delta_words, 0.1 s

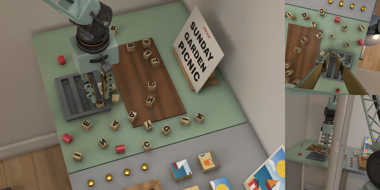R -121 1202 866, 0 100 0, -92 0 -38, 29. Camera 1274, 1 81 58, 100 -1 0

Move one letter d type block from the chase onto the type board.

R right 14 away 4 ccw 14
